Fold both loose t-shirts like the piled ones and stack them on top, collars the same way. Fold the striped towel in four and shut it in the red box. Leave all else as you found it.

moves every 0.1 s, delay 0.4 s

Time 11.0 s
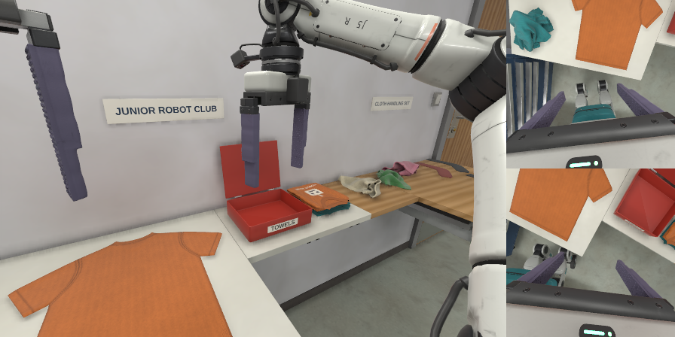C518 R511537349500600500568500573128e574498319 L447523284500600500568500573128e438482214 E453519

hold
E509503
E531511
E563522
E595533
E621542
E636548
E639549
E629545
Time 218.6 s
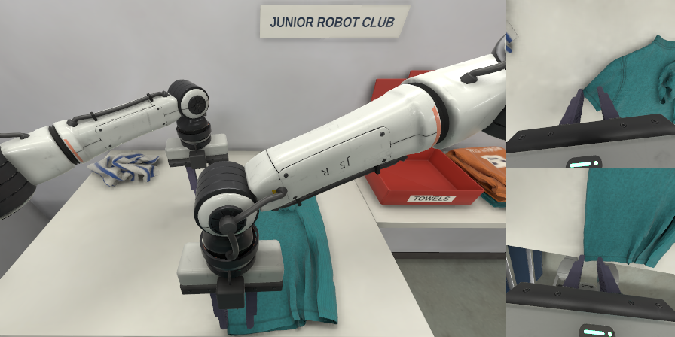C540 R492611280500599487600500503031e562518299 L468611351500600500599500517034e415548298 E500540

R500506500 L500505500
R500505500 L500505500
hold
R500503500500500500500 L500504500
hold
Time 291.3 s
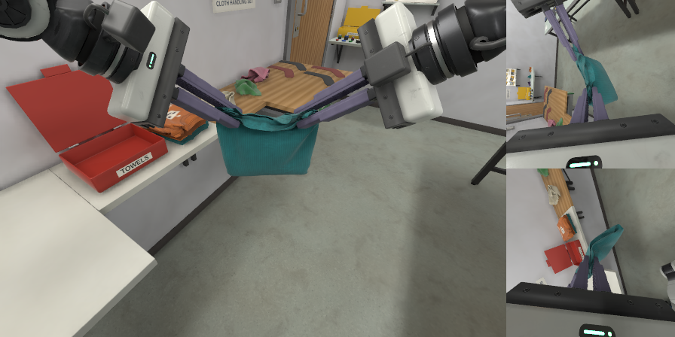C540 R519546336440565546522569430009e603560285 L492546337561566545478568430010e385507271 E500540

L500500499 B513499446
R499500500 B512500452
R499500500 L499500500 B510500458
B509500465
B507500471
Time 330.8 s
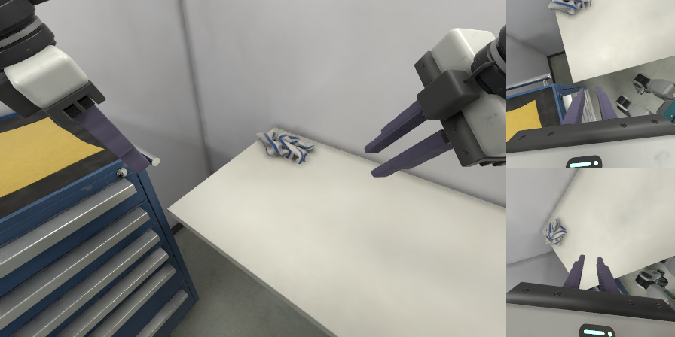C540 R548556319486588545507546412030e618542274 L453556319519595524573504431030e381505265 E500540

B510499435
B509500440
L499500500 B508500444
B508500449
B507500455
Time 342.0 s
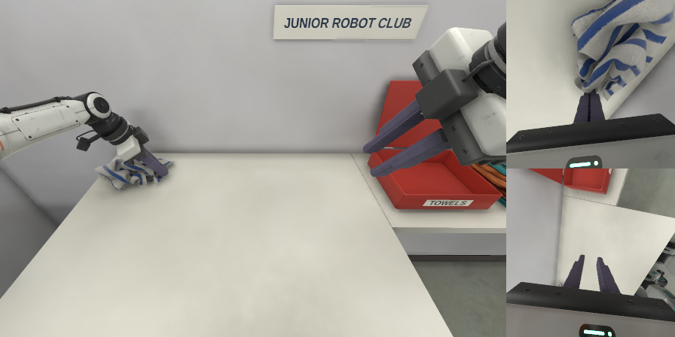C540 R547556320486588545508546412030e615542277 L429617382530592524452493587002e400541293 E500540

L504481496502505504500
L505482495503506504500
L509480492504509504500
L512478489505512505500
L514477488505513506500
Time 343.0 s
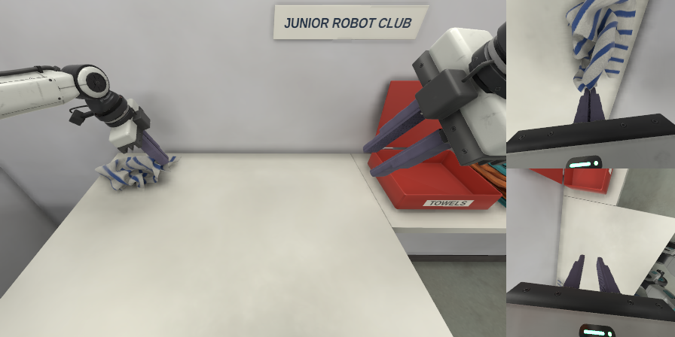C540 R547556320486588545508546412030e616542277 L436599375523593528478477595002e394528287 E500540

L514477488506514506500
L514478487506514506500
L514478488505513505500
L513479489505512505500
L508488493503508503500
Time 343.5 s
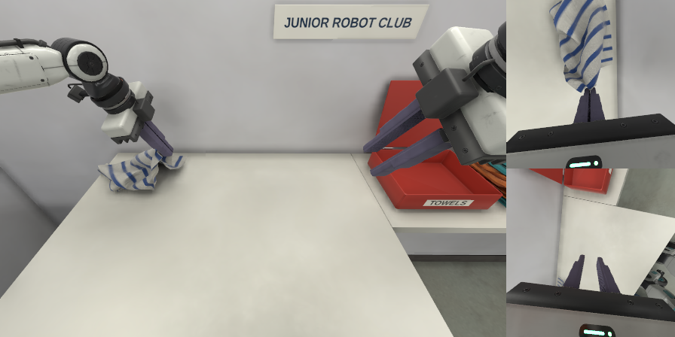C540 R547556320486588545508546412030e616541277 L444586369521592533506466594002e391520282 E500540

hold
hold
L500500500500500500500
hold
L500500500
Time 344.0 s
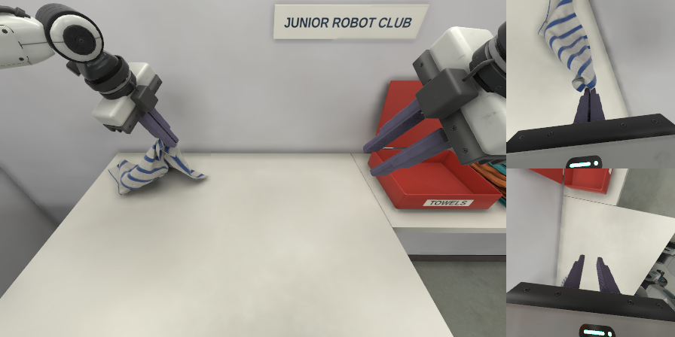C540 R547556320486588545508546412030e615541277 L451575363520591537530458586002e389515280 E500540

hold
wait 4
R490504505501493498500e498496502 L498501500
R480507511503486495500e495494506 L496501500
R476508513504484494500e493493508 L495502501500501499500
R476508513504484495500e492493508 L495502501e498502499
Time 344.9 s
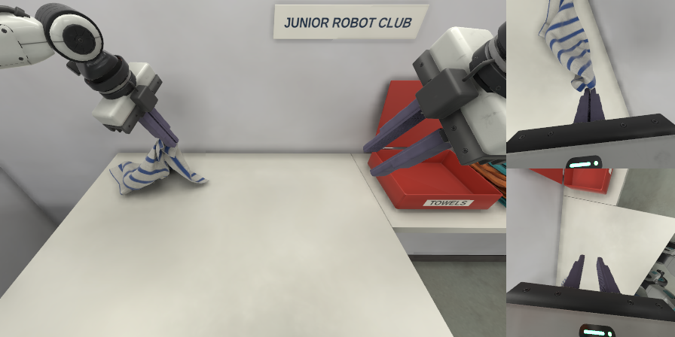C540 R547556320486588545508546412030e615541277 L450576363521591537530458586002e389515280 E500540

R476508513503484495500e490497509 L495502500e498500498
R476508513503483495500 L495502500499501500500
R476508512504483495500 L495501501499501499500
R477509512504484495500 L495502501
R477508513504484495500 L495502500
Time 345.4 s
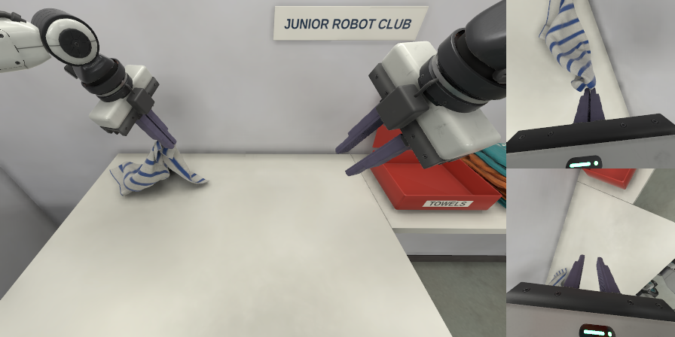C540 R538559325483587545531549418030e613539280 L449577363522591536530458586002e388516279 E500540

R477509513503484495500 L495502500500501500500
R476509513503484495500 L495502500
R476508513504484494500 L495502501499501499500
R477508512504484495500 L495501501
R477508512504484495500 L495501500500501499500
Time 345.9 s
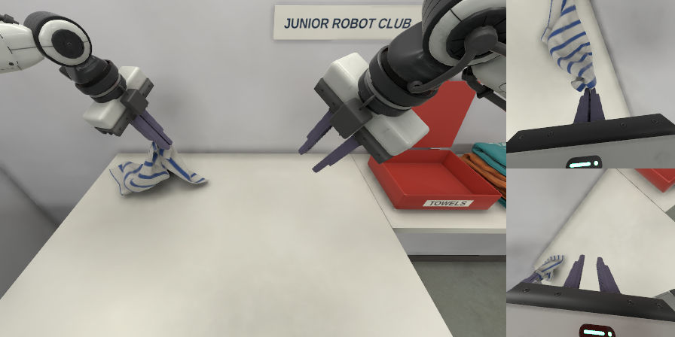C540 R525564332478587544560548436030e605540287 L446578363523591536531459586002e387517278 E500540

R477508512504484495500 L495502500
R476509513504484495500 L495502501499501500500
R476513513504485494500 L496502501499501500500
R475517513505486494500 L497502500500501499500
R475518513506486495500 L496501500500501499500
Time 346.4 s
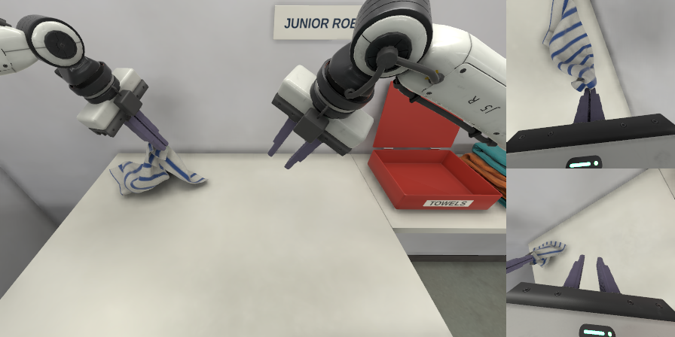C540 R511569339473587542581544461030e595541293 L443579363525591534532459585002e385518277 E500540

R475519513506486495500 L497501500
R475519513506486494500 L497502501
R475518513506486494500 L496502501500501499500
R475518513506486494500 L496501500
R476518513506487494500 L496501500499501499500
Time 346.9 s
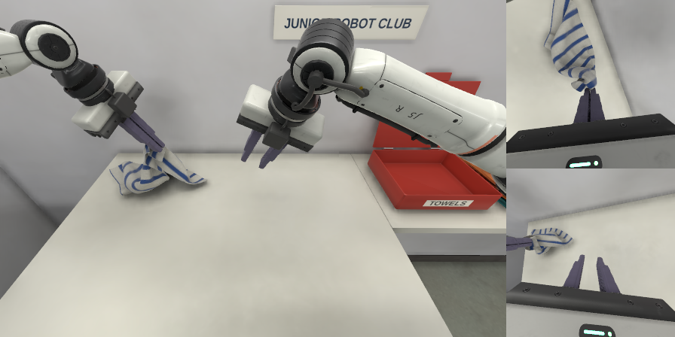C540 R498577347471586541593536490030e585543297 L441580364526591533533459585002e385520277 E500540

R475519513506487495500 L497502500
R475519514505486495500 L497503500
R475519513505486494500 L496502500500501500500
R475518513506486494500 L496501500500501499500
R475518513506486495500 L496501500
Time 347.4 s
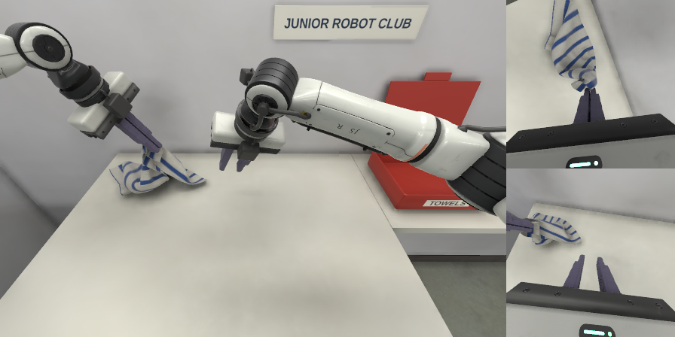C540 R484587354470585543595524519030e573545300 L439580364528590532533459585002e384521276 E500540

R475518513506486495500 L497502500499501499500
R475519513506486494500 L497502501
R477517512506487494500 L497502500
R486510507504492497500 L498501500
hold
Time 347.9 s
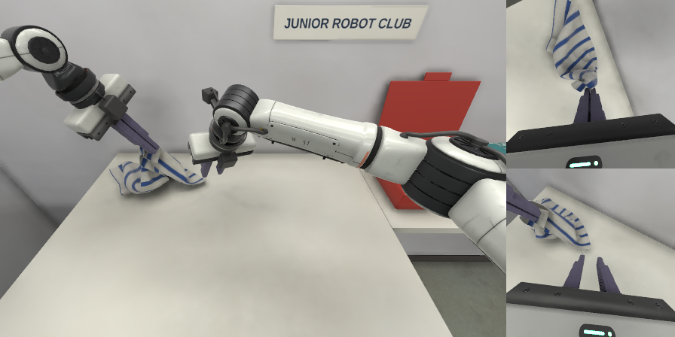C540 R470598362468585543588510546030e560548301 L437581364529590531534459585002e383522276 E500540

hold
hold
R500500500
hold
hold
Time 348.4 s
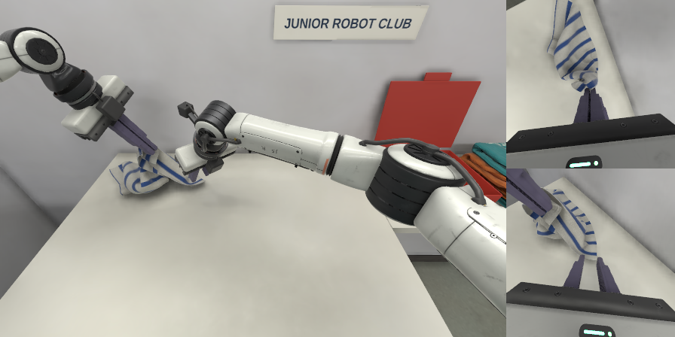C540 R461605366467584543579500561030e549550301 L436582364530590530534460585002e383523276 E500540

R496503505
R492507509
R491508510
R491507510
R491507510
R492508509
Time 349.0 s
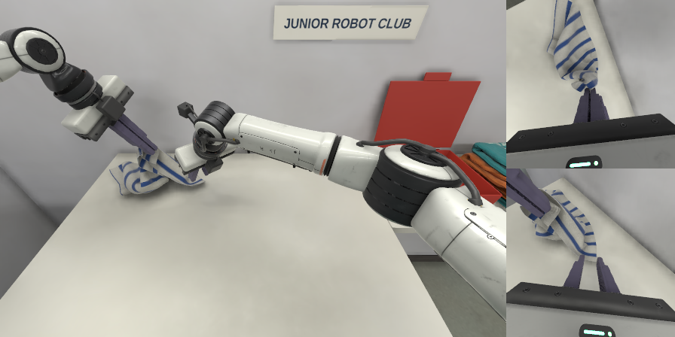C540 R460606368467584543579500561030e548550300 L436582364530590530534460585002e383523276 E500540

R495509506
R498510503
R499511501
R499511501
R499509501
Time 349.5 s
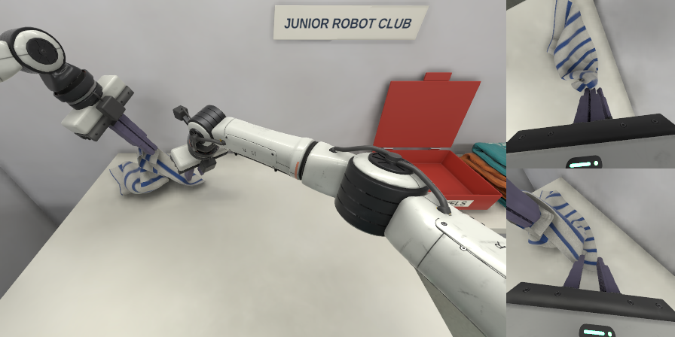C540 R455610373467584543579500561030e538551298 L436582364530590530534460585002e383523276 E500540

R500507501
R500506500
R500505500
R500504500
hold
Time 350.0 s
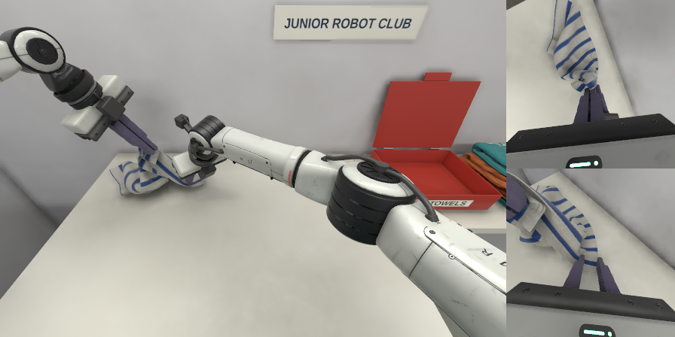C540 R455616374467584543579500561030e535554297 L436582364530590530534460585002e383523276 E500540

hold
hold
R501504500499500500497
hold
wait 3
R500504499500500499497
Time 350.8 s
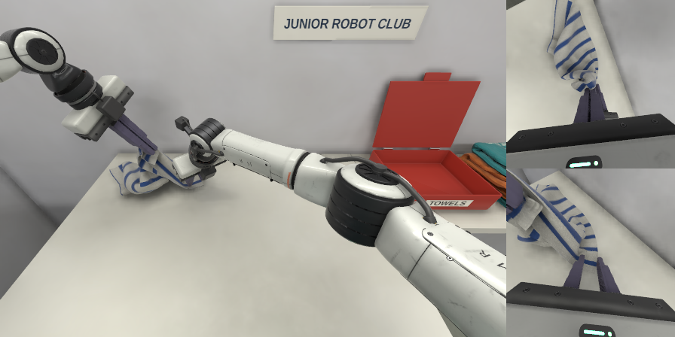C540 R454616374466584543579500561030e535554297 L436582364530590530534460585002e383523276 E500540

hold
R500504500499500500497
hold
R501504500499500499497
hold
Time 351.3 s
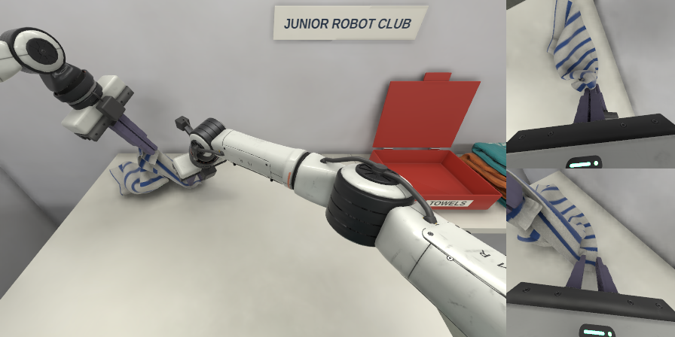C540 R454616374466583544579500561025e535554297 L436582364530590530534460585002e383523276 E500540

R501504500500501500497
hold
R502504500499500500497
hold
R501504500499500499497
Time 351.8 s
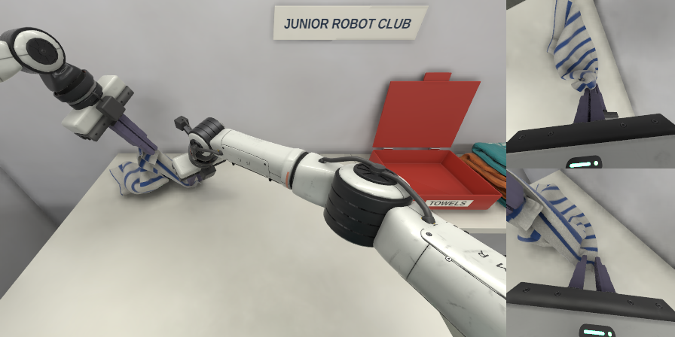C540 R454616374467584543579500562019e534554296 L436582364530590530534460585002e383523276 E500540

hold
R501504500500500499497
hold
R502504500499501500497
hold
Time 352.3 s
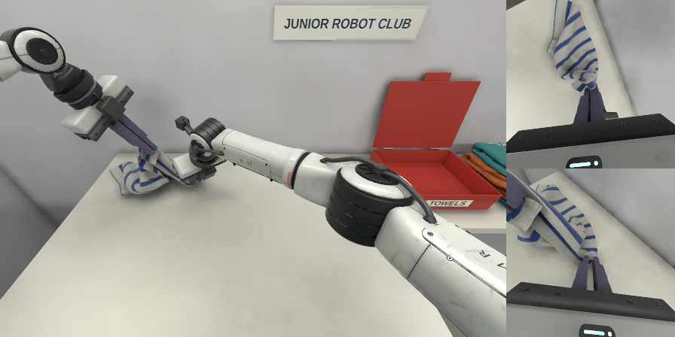C540 R454616374466584543579500561011e534554296 L436582364530590530534460585002e383523276 E500540

hold
hold
hold
hold
R504499497 L500498499501502501500
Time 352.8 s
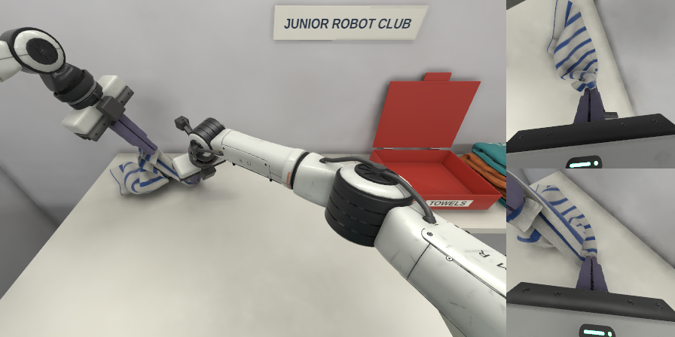C540 R454616374466584543579500561002e534554297 L436582364530590530534460585002e383523276 E500540

R507493495499502500500 L500495499501504501500
R508488495 L500494498501504501500
R508486495499502501500 L500494498501504501500
R508486495499502501500 L500494498502504502500
R508486495499502501500 L500494498502505502500
R510481492498503501500 L503491495502507502500
R512477490498504502500e520495504 L506488492503509503500
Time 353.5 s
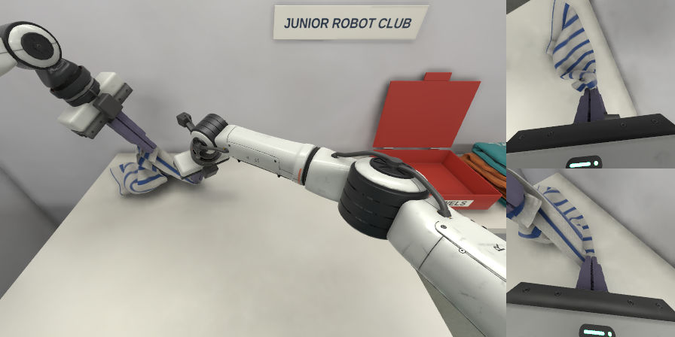C540 R457613372467584543580501560002e539553298 L436580363530590530539459583002e382522276 E500540

R514475489498505502500 L508486491503510504500
R514476489498505502500 L507486492503510503500e500492497
R514475489498504502500 L507486492503511503500
R514475488497504502500 L507486491503511503500
R514475489497505503500 L507486492503510504500
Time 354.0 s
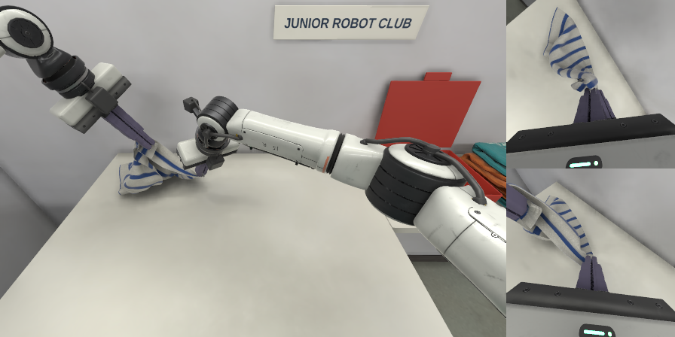C540 R463602368467584543584505554002e549549301 L437575361530590531551458575002e382521274 E500540

R514475489498505502500 L507485492504510504500
R517470488498505502500 L511482490504510504500
R520466486498506502500 L514477489504510504500
R523465485499506501500 L517475489505510504500
R523465485499506501500 L516476489505510505500
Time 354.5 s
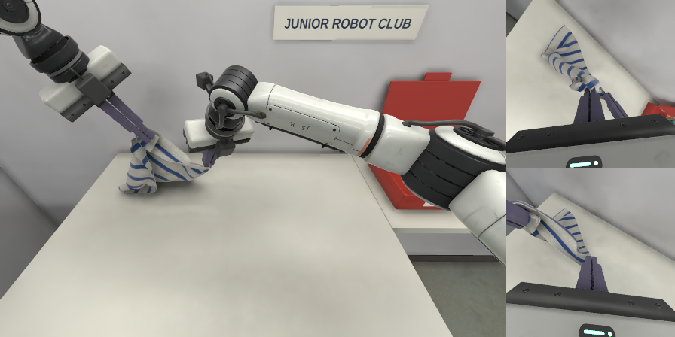C540 R471587361467584543589511545002e561543302 L442566356530590530569457558002e381517272 E500540

R522465486498506502500 L515476488505510505500e506486498
R522464486498506502500 L516475488505509504500e506485497
R522464485498506501500 L516475489505509504500
R522464485498506501500 L516475489504510505500
R523465486498506501500 L516476489504510505500
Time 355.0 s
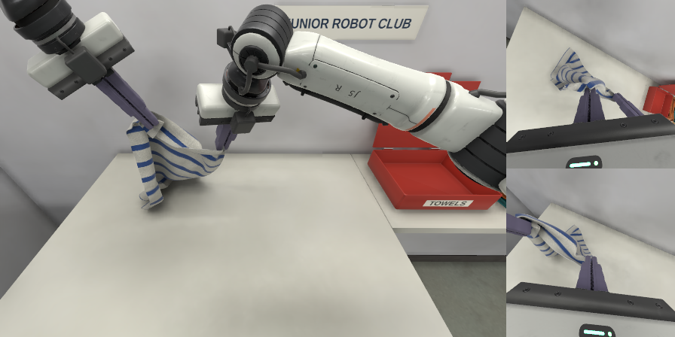C540 R482569353469584545592515536002e570536301 L449554350528590533581459542002e383513272 E500540

R522465486499506502500 L516476489505509504500
R518468488499505501500 L514476490505508504500
R516470489499505500500 L512477491504507504500
R515471491499505501500 L512478491504506503500e508486497
R514471491500504501500 L512478491505505503500
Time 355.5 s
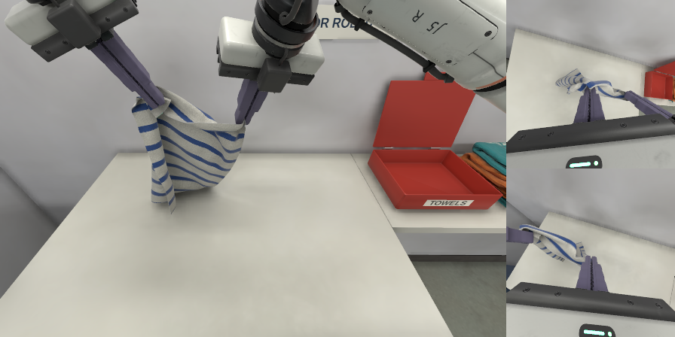C540 R495549345472584546595519524002e579526298 L458540344527589536590464522002e387505271 E500540

R514471490500504501500 L512478491505505504500
R514471490499504501500e507477489 L513478491504505504500
R515471490499504500500e508473486 L513477492504505503500
R515471490500504500500e508473484 L512477491504506504500
R514472490500505501500e507478485 L512478491505506504500
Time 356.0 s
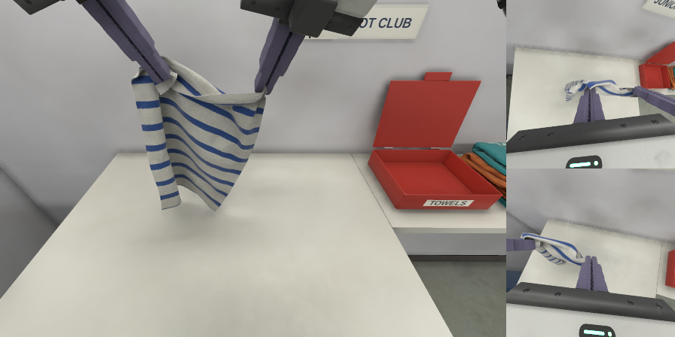C540 R504530339474584548597521515002e583515294 L466526338525588541595470507002e392497270 E500540

R513473491499504501500e505480486 L512480492504505503500
R508483494 L507488495502503502500
R503495498500501500500 L502496498
hold
hold
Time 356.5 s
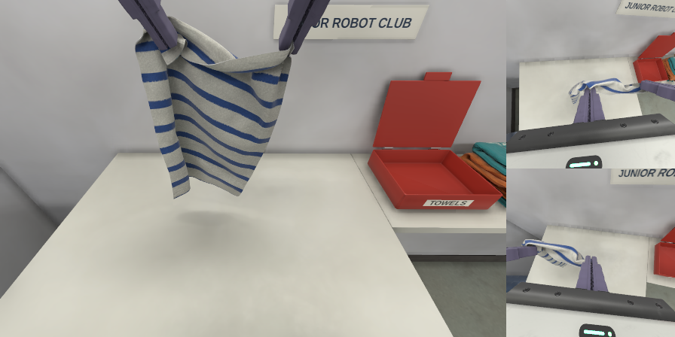C540 R511516334477584549597523507002e587504287 L472515333523586546597476496002e397491269 E500540

L500500500
hold
hold
hold
hold
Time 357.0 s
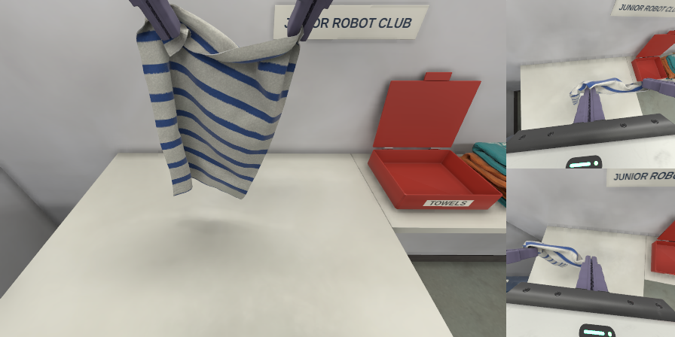C540 R513513332477584549597523506002e587500285 L473513332523586546597477494002e399490269 E500540

hold
hold
hold
hold
hold
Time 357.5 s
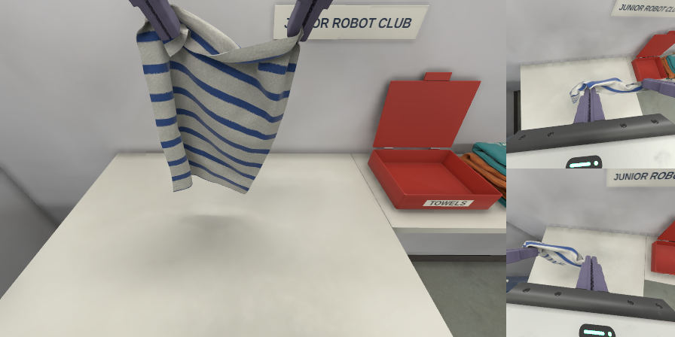C540 R513513333477584549597523506002e587501285 L473513333523586546597477494002e399490269 E500540

hold
hold
hold
hold
hold
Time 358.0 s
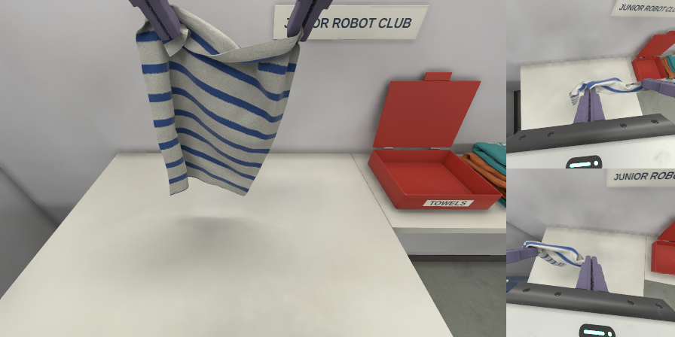C540 R513513333477584549597523506002e587501285 L473513333523586546597477494002e399490269 E500540

hold
hold
hold
hold
hold
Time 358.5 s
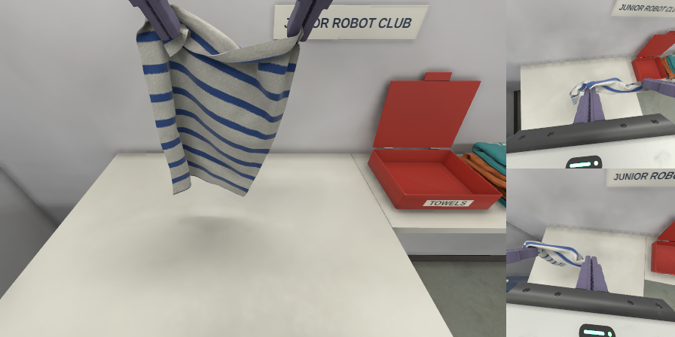C540 R513513332477584549597523506002e587501285 L473513333523586546597477494002e399490269 E500540

hold
hold
hold
hold
hold
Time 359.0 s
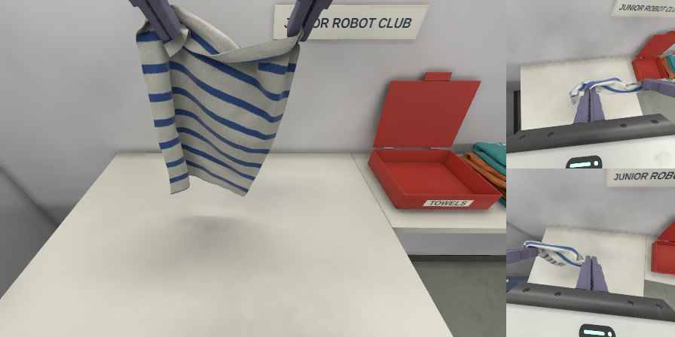C540 R513513333477584549597523506002e587501285 L473513333523586546597477494002e399490269 E500540

hold
hold
hold
hold
hold
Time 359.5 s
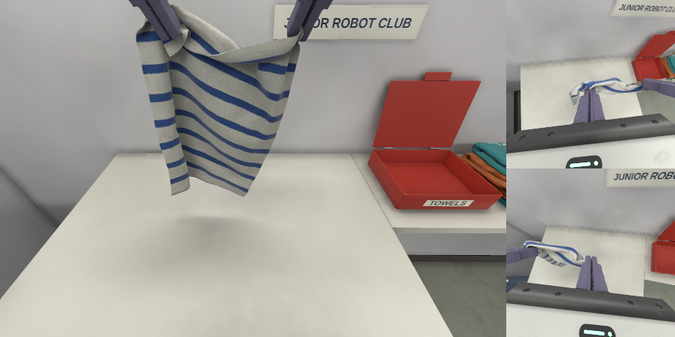C540 R513513333477584549597523506002e587501285 L473513333523586546597477494002e399490269 E500540

hold
hold
hold
hold
hold
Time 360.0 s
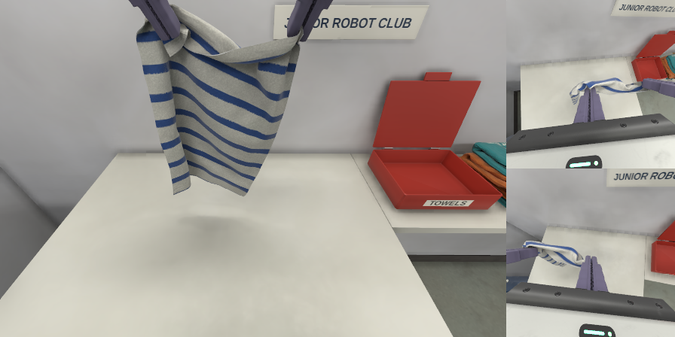C540 R513513333477584549597523506002e587501285 L473513333523586546597477494002e399490269 E500540

R499500502 L499501503501500500500
R495503514502500500500 L495506514503500500500
R491506527504501500500 L490512526504500500500
R490508532504501500500 L487515532505499499500
R490508532505500500500 L487515533506499499500
R490507531505500500500 L488515532506499500500e494510504
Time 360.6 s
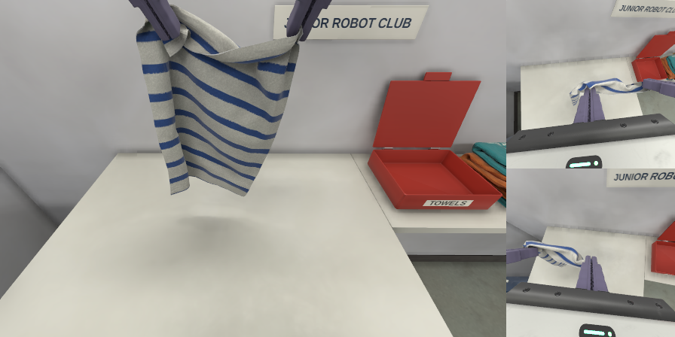C540 R512513334477584550597523506002e587501285 L473514334523585547597477494002e399490269 E500540

R490507532505501501500 L488515532506499500500e495509504
R490507532505501501500 L488514532506499500500e495511505
R489508532505500500500 L488515532505500500500e496512506
R489508532505500500500 L487515532505500500500
R489507531505501500500 L487515531506499500500
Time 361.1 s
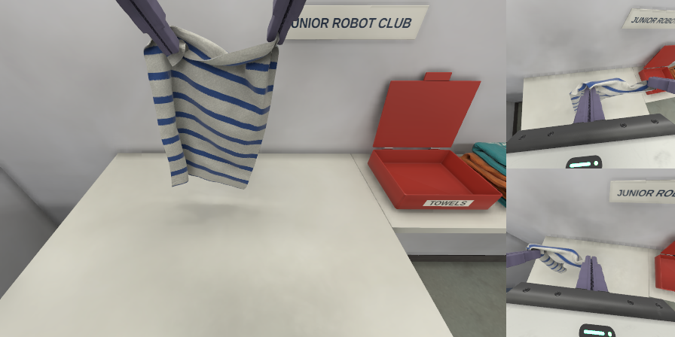C540 R507518351478580556597522507002e582503289 L466522351523580555597477493002e395496272 E500540

R490507531505501501500 L488514531506499500500
R491508529505501501500 L489514529505499500500
R495513517502500500500 L494517517502500500500
R498518504499499500500 L498519504499500500500
R500519498498500500500 L500520498498500500500e497504500
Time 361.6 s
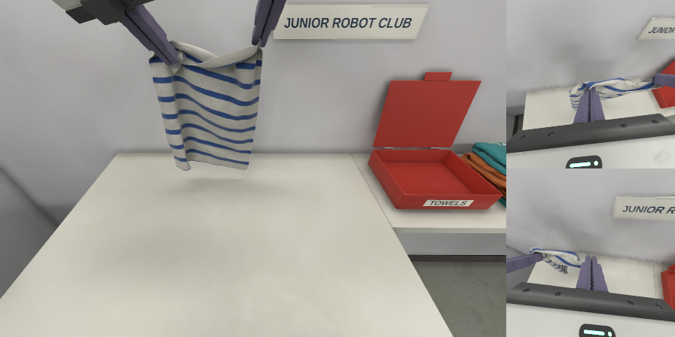C540 R501522369479574563597522508002e574507293 L459530369522574563597478492002e393503276 E500540

R501520498497500500500 L501520497497501500500e498503500
R500521498497500500500 L500520498497501500500
R500520497497500500500 L500521497497500500500
R503520492497499500500 L502521492496500500500
R505521487497499500500 L504521487496501500500
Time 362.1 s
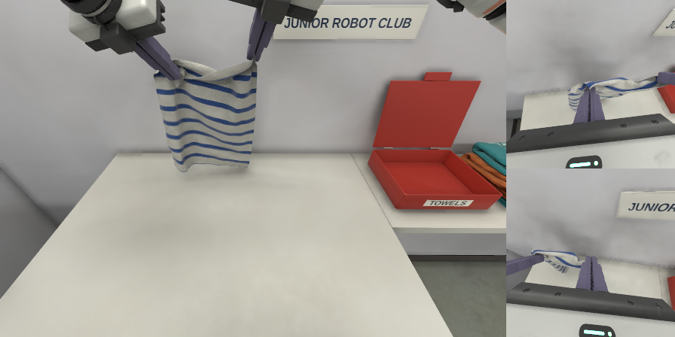C540 R499531374478574564597522508002e572511295 L457541375522574564597478492002e392508278 E500540

R506521484496500500500 L506521484497501500500
R506521484496500500500 L506521484497500501500
R506521484496500500500 L506521484496500500500
R506522484496499500500 L506521485496501500500e497502498
R505521485496499500500 L505521485496501500500
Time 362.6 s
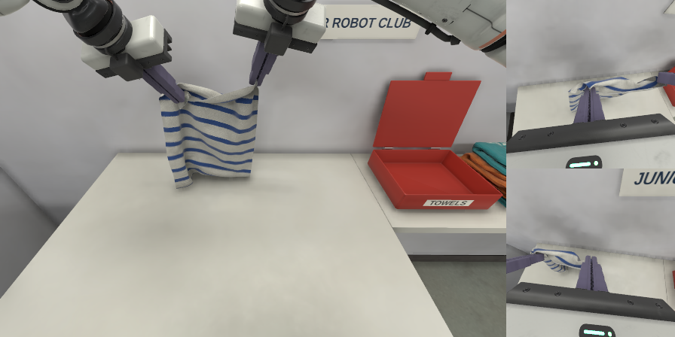C540 R501543369478578558597523507002e577517296 L458553369523578558597477492002e390512278 E500540

R505521484496500500500 L505520484496501500500
R506521482497500499500 L505520482497500500500
R506522481497499500500 L505520481497500500500
R506522480497499500500 L505519480497501500500
R506522480497500500500 L505519480497501500500
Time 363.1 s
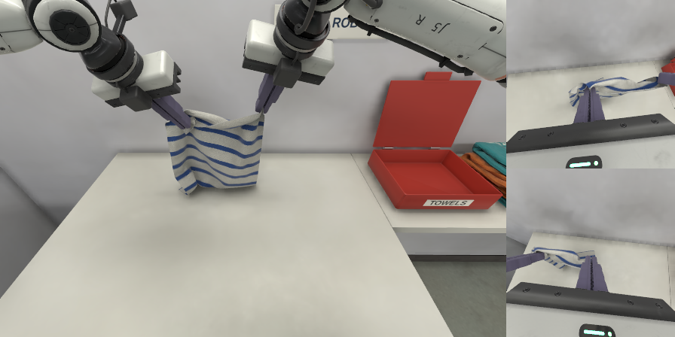C540 R504554361477581553597523506002e583521295 L461563362523581553597477493002e388513278 E500540

R506523480497500500500 L505519479497500500500
R506523480497500500500 L505519480497500500500e498501499
R507522480496500499500 L506519480497501501500
R507522480496499499500 L505519480497501500500
R506523480497499500500 L505519480497500500500
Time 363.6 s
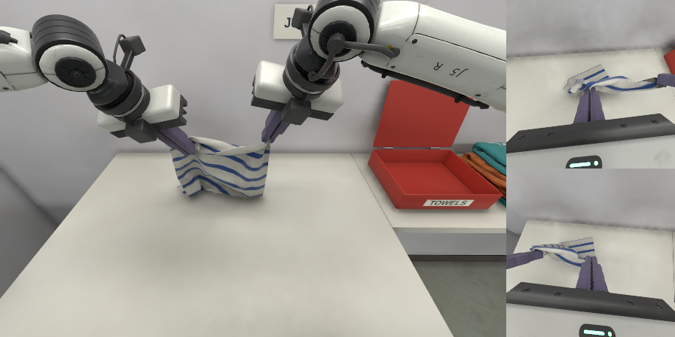C540 R507566351477584549597523506002e591526294 L464574351524584549597476494002e386516277 E500540

R506521481498500500500 L505517481497500500500
R503513488498500500500 L503511488
hold
hold
R500499500
